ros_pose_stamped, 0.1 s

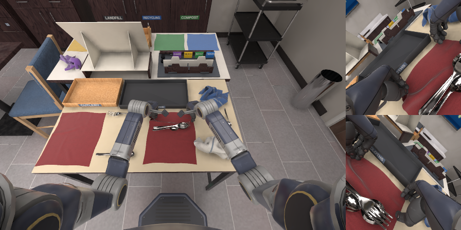R 558 -100 15, -2 -1 -100, 98 22 -2, 39, tips 15 20 124, 21 74 125, 4 74 125, -12 75 122, -28 76 109. L 558 99 15, -3 1 -100, -98 21 3, 0, tips 14 -42 125, 21 -49 125, 4 -45 125, -13 -47 121, -28 -49 109. Base. Head 0 56. Camera 104 -1 707, 56 0 -83, 0 -100 0
right_pose: {position: {x: 0.5585, y: -0.1001, z: 0.0153}, orientation: {x: -0.625, y: -0.780, z: 0.008, w: 0.005}}
right_gripper: {position: 0.0387}
right_thumb: {thumb_x: 0.0149, thumb_y: 0.0202, thumb_z: 0.1241}
right_index: {index_x: 0.0209, index_y: 0.0738, index_z: 0.1253}
right_middle: {middle_x: 0.0040, middle_y: 0.0739, middle_z: 0.1250}
right_ring: {ring_x: -0.0123, ring_y: 0.0746, ring_z: 0.1217}
right_little: {little_x: -0.0279, little_y: 0.0762, little_z: 0.1095}
left_pose: {position: {x: 0.5580, y: 0.0994, z: 0.0146}, orientation: {x: 0.630, y: -0.777, z: -0.013, w: 0.009}}
left_gripper: {position: 0.0000}
left_thumb: {thumb_x: 0.0141, thumb_y: -0.0423, thumb_z: 0.1246}
left_index: {index_x: 0.0213, index_y: -0.0495, index_z: 0.1254}
left_middle: {middle_x: 0.0036, middle_y: -0.0453, middle_z: 0.1247}
left_ring: {ring_x: -0.0127, ring_y: -0.0475, ring_z: 0.1211}
left_little: {little_x: -0.0277, little_y: -0.0493, little_z: 0.1092}
base: {forward: 0.0000, left: 0.0000, turn_left: 0.000}
head: {pan: 0.000, tilt: 0.979}

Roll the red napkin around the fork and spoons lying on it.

right_pose: {position: {x: 0.5594, y: -0.0993, z: 0.0146}, orientation: {x: -0.625, y: -0.780, z: 0.008, w: 0.006}}
right_gripper: {position: 0.0386}
right_thumb: {thumb_x: 0.0150, thumb_y: 0.0199, thumb_z: 0.1241}
right_index: {index_x: 0.0209, index_y: 0.0740, index_z: 0.1253}
right_middle: {middle_x: 0.0040, middle_y: 0.0740, middle_z: 0.1250}
right_ring: {ring_x: -0.0122, ring_y: 0.0746, ring_z: 0.1217}
right_little: {little_x: -0.0278, little_y: 0.0764, little_z: 0.1094}
left_pose: {position: {x: 0.5576, y: 0.1003, z: 0.0112}, orientation: {x: 0.630, y: -0.776, z: -0.014, w: 0.010}}
left_thumb: {thumb_x: 0.0158, thumb_y: -0.0543, thumb_z: 0.1209}
left_index: {index_x: 0.0202, index_y: -0.0419, index_z: 0.1225}
left_middle: {middle_x: 0.0039, middle_y: -0.0436, middle_z: 0.1238}
left_ring: {ring_x: -0.0127, ring_y: -0.0474, ring_z: 0.1211}
left_little: {little_x: -0.0275, little_y: -0.0501, little_z: 0.1092}
base: {forward: 0.0001, left: 0.0000, turn_left: 0.000}
